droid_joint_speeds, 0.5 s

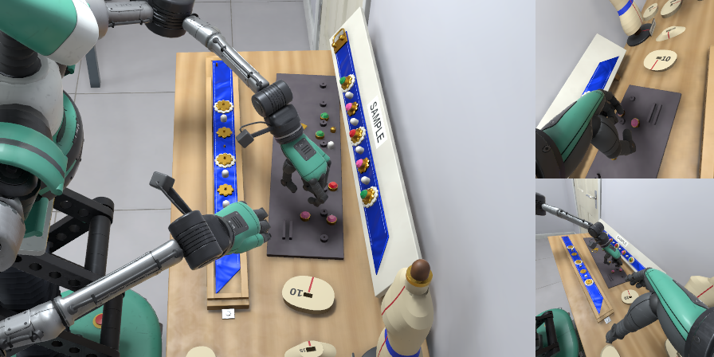R joints 74 97 -53 123 128 -61 -6, 391 -242 277, -21 37 -91, 80 60 6, 96, tips 15 -12 123, 21 106 124, 4 106 125, -13 107 122, -28 104 102. L joints 80 39 -83 95 65 -50 16, 558 40 62, -1 0 -100, -72 70 1, 18, tips 17 -24 107, 17 -70 108, 6 -44 74, -10 -40 66, -21 -39 60. Torso joints 207. Base. Camera 394 -1116 1305, 6 70 -71, 100 -6 2

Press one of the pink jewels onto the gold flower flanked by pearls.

[0.00, 0.00, 0.00, 0.00, 0.00, 0.00, 0.00, 0.00, 0.000, 0.000, 0.000, 0.000, 0.000, 0.000, 0.000, 0.000, 0.000, 0.000, 0.000, 0.000, 0.000, 0.000, 0.000, -0.03, -0.08, -0.01, -0.12, 0.02, 0.04, -0.09, 0.81, 0.000, 0.000, 0.000, 0.000, 0.000, 0.000, 0.000, 0.000, 0.000, 0.000, 0.000, 0.000, 0.000, 0.000, 0.000, 0.000, 0.000, 0.000, 0.000]
